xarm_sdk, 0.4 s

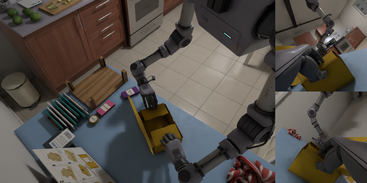R 267 -105 81, 6 69 -72, 7 72 70, 23, tips 15 30 123, 22 67 124, 5 69 124, -12 66 122, -32 66 110. L 288 119 82, -6 -69 -72, 7 72 -69, 28, tips 16 -27 124, 23 -70 125, 5 -72 125, -13 -67 122, -32 -68 110. Base. Camera 545 431 963, -21 -60 -78, -92 40 -6
right.set_servo_cartesian([267.4, -105.2, 81.2, 136.0, -0.2, 174.6])
right.set_gripper_position(206)
right.move_thumb(15.4, 30.1, 123.0)
right.move_index(22.3, 67.3, 124.1)
right.move_middle(5.0, 69.4, 124.4)
right.move_ring(-12.5, 66.0, 121.7)
right.move_little(-32.1, 66.3, 109.6)
left.set_servo_cartesian([287.5, 119.4, 81.9, -136.1, 0.1, 174.9])
left.set_gripper_position(251)
left.move_thumb(15.7, -27.5, 123.8)
left.move_index(22.5, -69.6, 125.4)
left.move_middle(5.0, -72.2, 125.5)
left.move_ring(-12.5, -66.5, 121.9)
left.move_little(-32.3, -67.5, 109.7)
base.move(0.0, 0.0, 0.0)

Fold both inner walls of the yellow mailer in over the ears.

right.set_servo_cartesian([267.2, -104.9, 79.2, 136.5, -0.1, 174.8])
right.set_gripper_position(277)
right.move_thumb(15.4, 24.0, 124.7)
right.move_index(22.3, 70.6, 126.0)
right.move_middle(5.0, 69.8, 125.2)
right.move_ring(-12.7, 69.9, 121.7)
right.move_little(-32.6, 70.9, 109.6)
left.set_servo_cartesian([287.1, 119.4, 78.9, -136.6, 0.1, 174.9])
left.set_gripper_position(98)
left.move_thumb(15.8, -30.3, 122.7)
left.move_index(22.6, -66.5, 124.7)
left.move_middle(5.0, -69.0, 124.8)
left.move_ring(-12.5, -64.9, 121.9)
left.move_little(-32.2, -66.6, 109.3)
